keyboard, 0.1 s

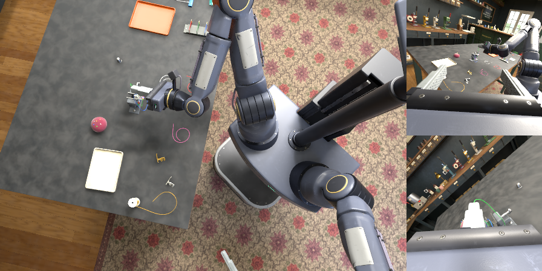R -223 808 321, -94 19 30, 35 55 76, 0. L 9 725 -205, -49 7 87, 86 -13 50, 110. Camera 960, 1 98 20, 100 -1 0

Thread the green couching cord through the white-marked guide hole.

R> d1 f4 w1
